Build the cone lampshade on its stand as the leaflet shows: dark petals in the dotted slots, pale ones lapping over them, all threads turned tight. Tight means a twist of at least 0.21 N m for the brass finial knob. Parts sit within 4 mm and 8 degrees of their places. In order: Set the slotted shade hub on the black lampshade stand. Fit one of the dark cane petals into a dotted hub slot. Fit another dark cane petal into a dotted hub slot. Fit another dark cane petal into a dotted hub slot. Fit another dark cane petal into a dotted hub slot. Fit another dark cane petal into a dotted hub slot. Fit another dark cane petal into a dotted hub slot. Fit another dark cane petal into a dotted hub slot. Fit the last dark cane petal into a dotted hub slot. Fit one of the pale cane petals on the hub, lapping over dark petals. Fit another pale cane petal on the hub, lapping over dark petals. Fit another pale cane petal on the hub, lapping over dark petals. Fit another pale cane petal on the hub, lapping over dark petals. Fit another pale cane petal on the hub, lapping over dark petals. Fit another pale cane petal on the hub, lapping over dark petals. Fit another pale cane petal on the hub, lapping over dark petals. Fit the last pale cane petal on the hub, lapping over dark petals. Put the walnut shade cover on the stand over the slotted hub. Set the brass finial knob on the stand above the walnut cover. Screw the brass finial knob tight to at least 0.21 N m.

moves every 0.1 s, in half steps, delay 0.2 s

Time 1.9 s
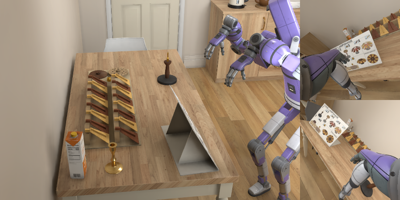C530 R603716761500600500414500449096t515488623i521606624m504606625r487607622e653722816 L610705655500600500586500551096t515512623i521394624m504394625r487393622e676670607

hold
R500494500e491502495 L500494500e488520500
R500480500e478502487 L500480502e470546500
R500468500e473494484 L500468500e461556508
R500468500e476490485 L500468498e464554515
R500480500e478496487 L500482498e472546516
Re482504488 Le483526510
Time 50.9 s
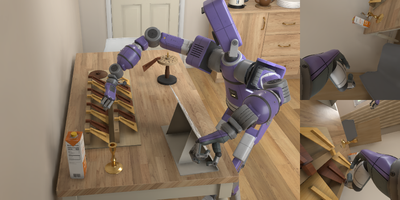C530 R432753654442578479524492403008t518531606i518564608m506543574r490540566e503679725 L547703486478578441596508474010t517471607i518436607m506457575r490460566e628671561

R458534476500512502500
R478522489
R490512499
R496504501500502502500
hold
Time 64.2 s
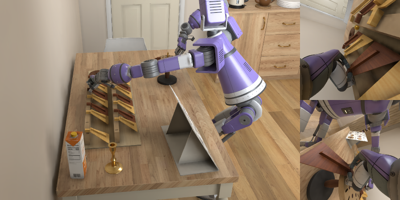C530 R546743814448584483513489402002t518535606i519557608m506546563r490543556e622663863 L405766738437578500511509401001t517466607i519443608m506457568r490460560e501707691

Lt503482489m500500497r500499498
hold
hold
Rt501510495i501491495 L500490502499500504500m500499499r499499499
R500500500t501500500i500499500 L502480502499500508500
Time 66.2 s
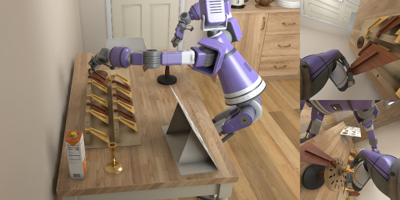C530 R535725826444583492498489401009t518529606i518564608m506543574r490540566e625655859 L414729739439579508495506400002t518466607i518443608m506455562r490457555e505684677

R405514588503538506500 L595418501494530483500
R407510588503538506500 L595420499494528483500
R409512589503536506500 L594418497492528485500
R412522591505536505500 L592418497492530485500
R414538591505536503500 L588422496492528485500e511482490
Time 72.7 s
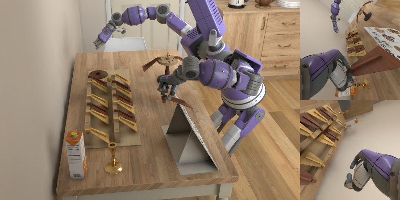C530 R419711781436577510484499401009t518530606i518564608m506543574r490540566e523663797 L516694585464592484541500409002t517466607i518443608m506455562r490457555e607672584

R559562589494508487500
R567574573490502483500
R571584557487498482500
R569592529487492482500
R571596500487484482500
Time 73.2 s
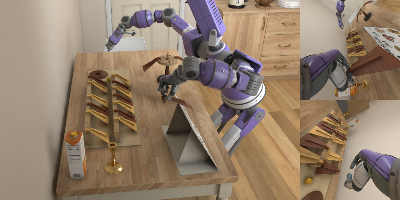C530 R437729803447585505479493402009t518530606i518564608m506543574r490540566e534673811 L516694585464592484541500409002t517466607i518443608m506455562r490457555e607672584

R566586467487472482500
R560568437492460483500
R548528423503446492500
R535490418514436498500
R521482434518442501500
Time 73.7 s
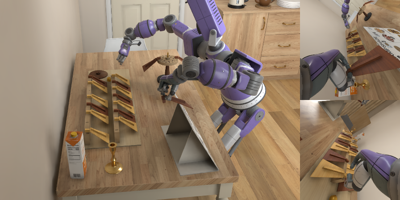C530 R454749791461591485508487401009t518530606i518564608m506543574r490540566e535684814 L516694585465592484541500409002t517466607i518443608m506455562r490457555e607672584

R510496456519456503500
R505508479510476503500
R503512495
R500508502500500502500
hold
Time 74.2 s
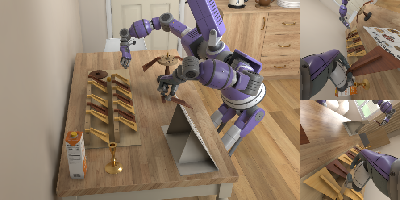C530 R457748781465592484541500409009t518530606i518564608m506543574r490540566e529679809 L516694585464592484541500409002t517466607i518443608m506455562r490457555e607672584

hold
hold
hold
Re505522509
Re510536515
Re510534513
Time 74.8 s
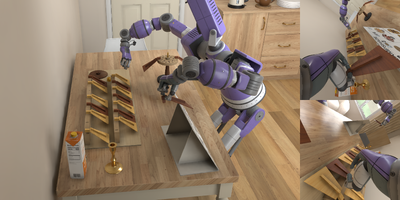C530 R457748781464592484541500409009t518530606i518564608m506543574r490540566e530681810 L516694585464592484541500409002t517466607i518443608m506455562r490457555e607672584

Re507528509
Re503526508
Re503522506
Re500518502
Re500514500
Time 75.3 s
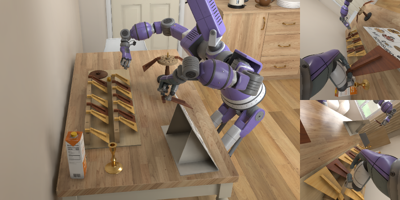C530 R457749781464592484541500409009t518530606i518564608m506543574r490540566e532689812 L516694585464592484541500409002t517466607i518443608m506455562r490457555e607673584

Re502516502 Le500500498
hold
Re502514502 Le500500498
hold
hold
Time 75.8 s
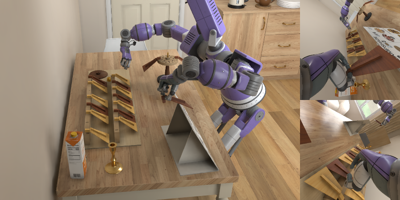C530 R457748781464592484541500409009t518530606i518564608m506543574r490540566e532692813 L516694585464592484541500409002t517466607i518443608m506455562r490457555e607673584

Re498506498
Re500512500 Le500500498
Lt502483490i504518487
hold
hold
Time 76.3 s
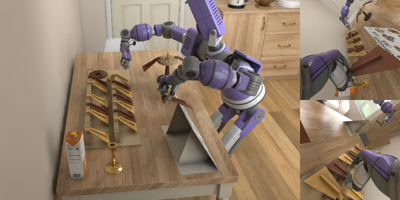C530 R457749782464592485540500409009t518530606i518564608m506543574r490540566e532694813 L516694585464592484541500409002t517466607i518443608m506455562r490457555e607673584

hold
R496462501498502500500
R491422505496504503500
R491400521495510507500
R492390542489520510500
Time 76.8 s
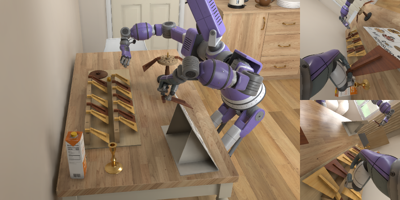C530 R456741782463592484539499408009t518530606i518564608m506543574r490540566e533693813 L516694585464592484541500409002t517466607i519443608m506455562r490457555e607673584

R497398563482530513500
R501412581474538516500
R502442589462546519500
R498472587450550521500
R487508564442548518500
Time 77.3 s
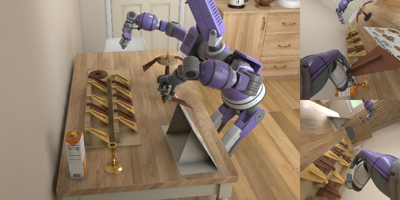C530 R454716799446582479511483402009t518530606i518564608m506543574r490540566e543695819 L516694585464592484541500409002t517466607i519443608m506455562r490457555e607673584

R472536532439540515500e540534511
R452554489441530510500e508522501
R438556448448516503500
R434548420460506500500
R439534408471500498500
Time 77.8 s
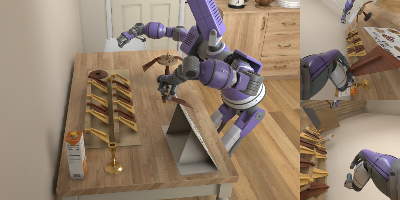C530 R444723802430559461486435425009t518530606i518564608m506543574r490540566e548703820 L516694585464592484541500409002t517466607i519443608m506455562r490457555e607673584

R443522399479496497500
R447514394485492496500e412440450
R448508388489490495500e417458443 Le500504500
R453502381492488497500
R461494380495488497500
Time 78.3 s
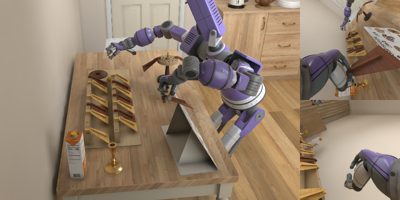C530 R429729774434553447487422439009t518530606i518564608m506543574r490540566e527691809 L516694585465592484541500409002t517466607i519443608m506455562r490457555e606673584

R465490378497486496500
R471488379502486498500
R477488378506484499500 Lt503483490
R483486377510484499500
R487488375514484498500
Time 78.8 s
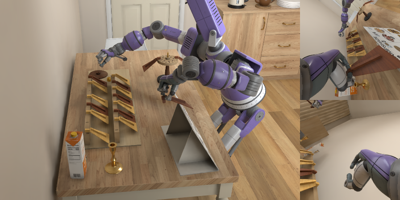C530 R421727741443554438493422437009t518530606i518564608m506543574r490540566e512687793 L516694585465592484541500409002t517466607i519443608m506455562r490457555e606673584

R494490374518484501500
R498496373525484503500
R503506376533486504500
R504518372541486506500
R499542393554490513500e478480416
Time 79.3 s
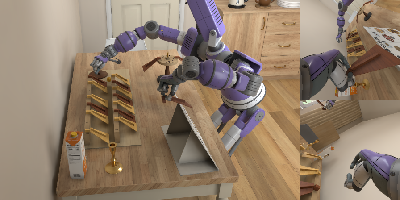C530 R420726707451566443504437423009t518530606i518564608m506543574r490540566e503680774 L516694585465592484541500409002t518466607i519443608m506455562r490457555e606673584

R489570419565494519500e482494416
R480594460560500522500e483520436
R479610493549502519500e485548466
R482602515530504514500e488562489
R492580513513502508500
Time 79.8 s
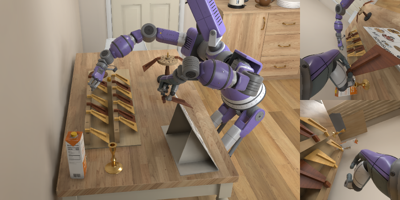C530 R416747691442579479514485402009t518530606i518564608m506543574r490540566e498682755 L516694585465592484541500409002t518466607i519443608m506455562r490457555e606673584

R499554508
R503530504502500502500
R502514502
hold
R500500500
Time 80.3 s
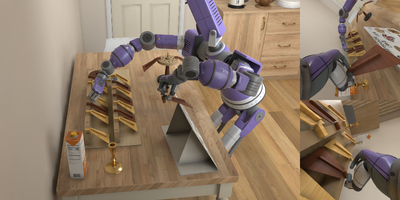C530 R415760693439578485513492401009t518530606i518564608m506543574r490540566e497691755 L516694585464592484541500409002t518466607i519443608m506455562r490457555e606673584

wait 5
R494512497500500498500e499526496
R487522492e499554492
R484524488e503568494
R484520498t499502501i500497500e505564495
R489516508502502500500i500495500e503542495
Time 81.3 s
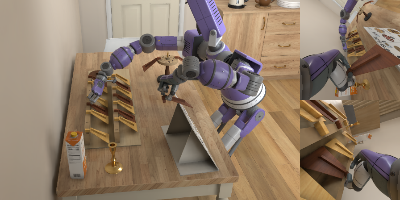C530 R413763692440578485514491401009t518530606i518564608m506543574r490540566e497700753 L516694585464592484541500409002t518466607i519443608m506455562r490457555e607673584

R495508507t500499500i501495500
Ri501494500
Ri500494500
Rt500500499i500499499
Rt500505498i501496497m500500499r500500499
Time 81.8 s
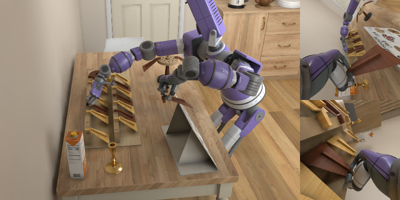C530 R412766692440579486513492401006t518529606i519558609m506543574r490540566e498705753 L516694585464592484541500409002t518466607i519443608m506455562r490457555e607673584

Rt501511496i502491494m500500497r500500497
Rt502516493i503486490
Rt501513495i502488492
Rt501506498i501495496m500500501r500500501
Rt500499501i499504499m500500503r500500503
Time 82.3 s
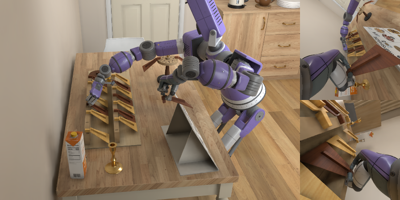C530 R412765692440578486513492401001t518534605i519557608m506543571r490540563e498705753 L516694585464592484541500409002t518466607i519443608m506455562r490457555e607673584

Rt500496502i498507500
Rt500495502i499507500
Rt500497500i499504500
Ri499501500
hold
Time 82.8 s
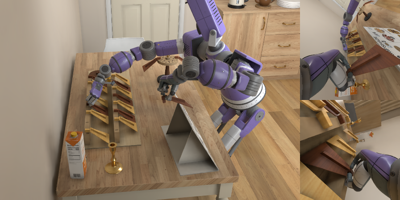C530 R411766693440578486513492401008t518530607i518564608m506543574r490540566e498705753 L516694585464592484541500409002t518466607i519443608m506455562r490457555e607673584

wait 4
R498500498499500504500
R496502499498500512500
R496504501498502512500t500505500i501495500
hold
Ri501495500
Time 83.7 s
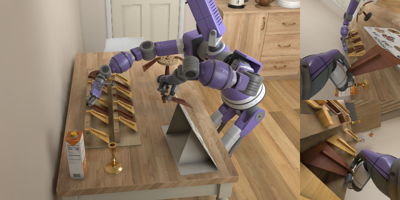C530 R411766692436576485513492401009t518530606i518564608m506543574r490540566e498706754 L516694585464592484541500409002t518466607i519443608m506455562r490457555e607673584

Ri500495500
Rt500497500i500495500
Rt501503497i501495497m500500499r500500499
Rt501512493i502490493m500500497r500500497
Rt502518490i503486490m500500497
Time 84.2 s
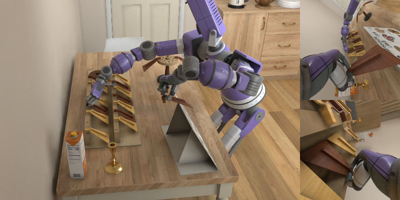C530 R411766692434574485512491401003t518532607i518557608m506543574r490540566e498706755 L516694585464592484541500409002t518466607i519443608m506455562r490457555e607673584

Rm500500497r500500497
Rt502518490i504483489m500500497r500500497
Rm500500497
Rm500500497r500501497
hold
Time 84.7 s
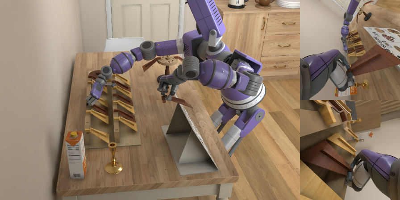C530 R411766692434574485512491401001t518534606i518557608m507543569r490541561e498706755 L516694585464592484541500409002t518466607i519443608m506455562r490457555e607673584

R500496500500500502500m500500497r500501497e498490502
R502486500499500506500e498482512
R502478500497500510500m500500497r500501498e501484524
R504474501498500514500e502490532
R502476502498500514500
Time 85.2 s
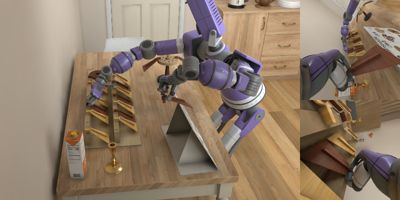C530 R411764692432572485513491401001t518534606i518557608m507544565r490542557e498704758 L516694585464592484541500409002t518466607i519443608m506455562r490457555e606673584

R502482502498500514500m500502499r500501499
R490484497499500510500
R467480496
R461470493499498496500
R471460496500498488500
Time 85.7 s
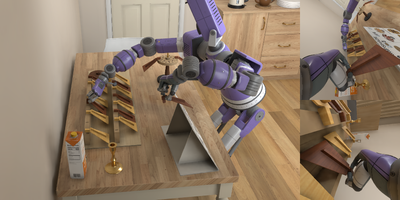C530 R409758692425564484514492401002t518534606i518557608m507545563r490543555e498703760 L516694585464592484541500409002t518466607i519443608m506455562r490457555e607673584

R490442499502500488500e493470481
R505424505503500492500
R527418518501496496500
R557420534503490495500
R584438549505486493500
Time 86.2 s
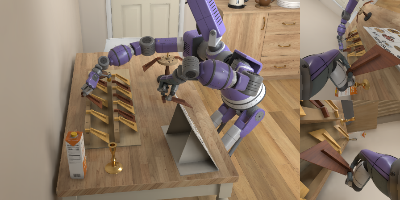C530 R406743692430570484514492401002t518534606i518557608m507545563r490543555e498693759 L516694585464592484541500409002t518466607i519443608m506455562r490457555e607673584

R599454555505482491500
R603466558505480491500e546468601
R605468560507480491500
R605470560507480491500
R605468560507480491500
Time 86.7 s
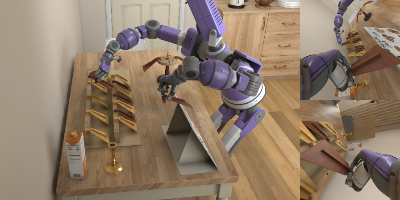C530 R430729706436574478528495404002t518534606i518557608m507545563r490543555e509679787 L516694585464592484541500409002t518466607i519443608m506455562r490457555e606673584

R601470561507482491500
R599472559507482493500e560518568
R586476553507482493500e552528555
R569482543507486495500e542532543 Lt502483491i504518486
R544492528505492495500e526524525
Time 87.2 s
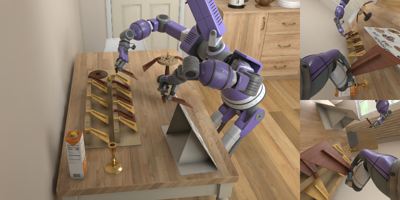C530 R455722720444579473542498409002t518534606i518557608m507545563r490543555e523679804 L516694585464592484541500409002t518466607i519443608m506455562r490457555e607673584

R520498511t501518490i504482487e512508511
hold
hold
hold
hold
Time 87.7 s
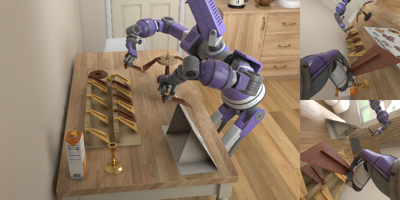C530 R465719726448581472548500412002t518535606i519557608m507545563r490543555e529684810 L516694585464592484541500409002t518466607i519444608m506455562r490457555e607673584

R500500502500498500500
R501500506
R503500508
R504500512
R506500513e511502507
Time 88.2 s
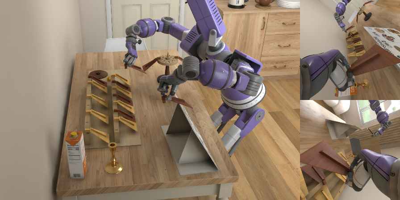C530 R466719727449581472548500412002t518535606i519557608m507545563r490543555e529685810 L516694585464592484541500409002t518466607i519444608m506455562r490457555e607673584

R506500515e513498508
R508498517500498500500e513500508
R511500519e514510510
R513502518500498500500e513514508
R512504516500496500500e515510508
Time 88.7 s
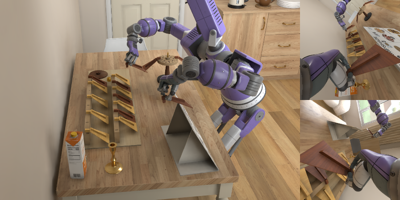C530 R468719732449581471549500413002t518535606i519557608m507545563r490543555e533686813 L516694585464592484541500409002t518466607i519444608m506455562r490457555e607673584

R514504516500494500500e513512508
R518504514500494498500e511518507
R519506509502494498500e509520507
R521508505502492500500
R522508499500488500500
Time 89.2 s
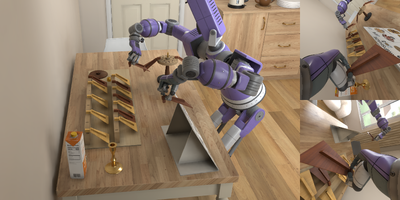C530 R472720735451581469553500415002t518535606i519557608m507545563r490543555e536690815 L516694585464592484541500409002t518466607i519444608m506455562r490457555e607673584

R525506492500484500500
R527506488500484500500
R521504489500488498500
R515504490500490498500e496492499
R518504485500486500500e484546490 Le502500500
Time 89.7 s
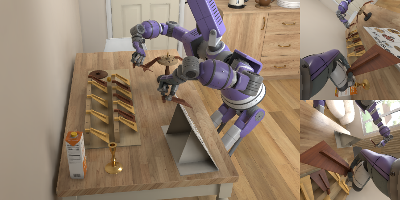C530 R479722733455581463563500423002t518535606i519557608m507545563r490543555e537692815 L516694585464592484541500409002t518466607i519444608m506455562r490457555e607673584

R525502476500480500500e475564483
R535498459500470500500e464568475
R544498441502462500500e451552464
R545496435502458502500e448534463
R544494441502458502500e453518466
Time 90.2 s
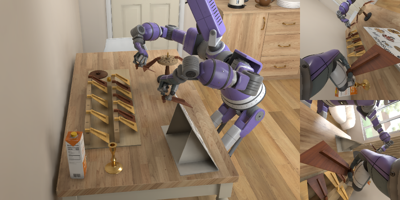C530 R484723730461581457572499431002t518535606i519557608m507545563r490543555e533700813 L516693586464592484541500409002t518466607i519444608m506455562r490457555e607673584

R536492457500466500500e464506473
R532492467500470500500e470502476
R528490472500472500500e473496478
R528490472500474500500t502517491e475490479
R527492474500474500500e477488481
